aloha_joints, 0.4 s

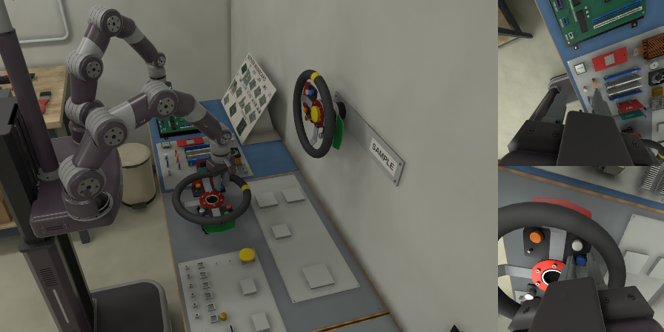R joints -19 37 27 77 0 39 -94, 489 -38 964, 0 1 -100, 92 39 1, 24. L joints 37 13 18 112 0 36 23, 333 393 1063, 1 0 -100, 87 -50 1, 46. Torso joints 785. Base. Camera 247 -1178 1951, 23 76 -61, 96 -28 2
[0.644, 0.228, 0.306, 1.961, 0.006, 0.637, 0.397, 0.49, -0.335, 0.644, 0.465, 1.342, 0.008, 0.684, -1.647, 0.25, 0.785, 0.000, 0.000, 0.000]

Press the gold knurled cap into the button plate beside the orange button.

[0.644, 0.228, 0.306, 1.962, 0.006, 0.636, 0.397, 0.49, -0.324, 0.596, 0.458, 1.370, 0.007, 0.712, -1.653, 0.25, 0.785, 0.000, 0.000, 0.000]
